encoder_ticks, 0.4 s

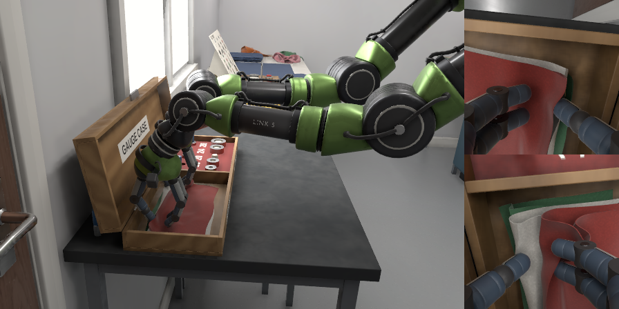R joints -12 37 56 -10 -55 -165, 740 -95 41, -1 0 -100, -100 1 1, 19, tips 0 -19 145, 12 17 146, -12 18 146. L joints -14 38 55 -11 -54 -163, 739 74 41, -1 0 -100, 100 -1 -1, 20, tips 0 19 145, 12 -18 146, -12 -18 146. Torso joints 678. Base. Camera 570 792 464, 4 -93 -36, -100 -5 3
1911,2474,2684,1939,1423,173,19,0,-19,145,12,17,146,-12,18,146,1888,2480,2672,1926,1429,190,20,0,19,145,12,-18,146,-12,-18,146,678,0,0,2048

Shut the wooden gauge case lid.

1911,2474,2712,1942,1395,168,22,0,-20,145,12,19,146,-12,19,146,1889,2479,2707,1931,1396,182,23,0,21,145,12,-19,147,-12,-19,147,678,0,0,2048
